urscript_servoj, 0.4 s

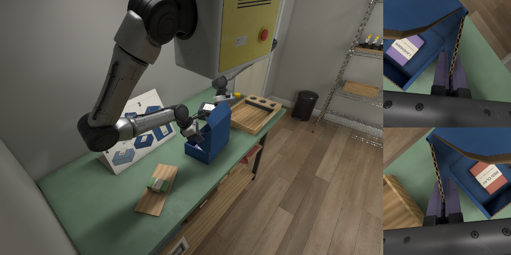R joints 27 54 -93 117 66 -64 -98, 129 -213 170, -53 20 -83, 35 94 0, 2. L joints 17 36 -93 119 41 -59 -52, 71 41 169, -38 -41 -83, -73 68 0, 2. Torso joints 767. Base. Camera -437 538 768, 60 -53 -60, -67 -74 -1
servoj([0.4772, 0.9509, -1.6153, 2.0396, 1.1554, -1.1183, -1.7054]) # right
rq_move(249) # right
servoj([0.2892, 0.6310, -1.6185, 2.0713, 0.7226, -1.0265, -0.9104]) # left
rq_move(249) # left
set_torso([0.767])
set_base([0.000, 0.000, 0.0000])

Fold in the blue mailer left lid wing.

servoj([0.5770, 0.7789, -1.6994, 1.9764, 1.1676, -1.3635, -1.9060]) # right
rq_move(255) # right
servoj([0.4733, 0.4888, -1.7173, 1.9482, 1.0163, -1.1641, -1.2555]) # left
rq_move(254) # left
